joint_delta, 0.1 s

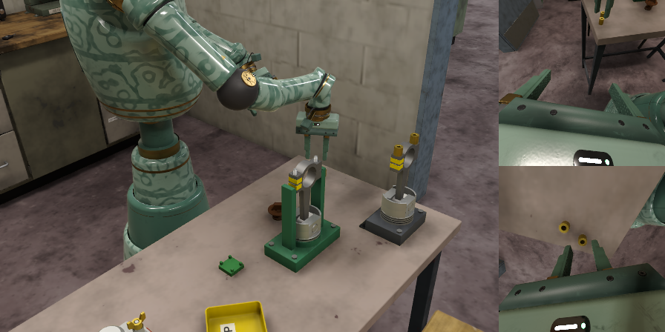R joints 44 16 -65 68 73 -94 -1, 457 -120 843, 0 0 -100, -97 26 0, 36. L joints -7 43 -32 103 84 -28 118, 346 169 875, 47 -67 -57, -87 -44 -20, 110. Torso joints 469. Base. Camera 256 -1341 1555, 1 86 -52, 100 -3 -4

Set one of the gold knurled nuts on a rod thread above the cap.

R497499499494495508494500 B500500500
